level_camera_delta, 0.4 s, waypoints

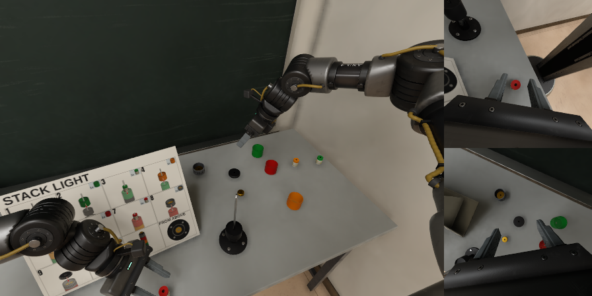R 84 457 584, -41 89 22, 48 1 88, 76. L -152 587 163, 63 77 -14, -22 0 -97, 43. Base. Head -17 41. Camera 659, 0 66 75, 100 0 0

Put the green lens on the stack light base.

R552579584511538513495 L500500500500500500500 B500500500 E500500
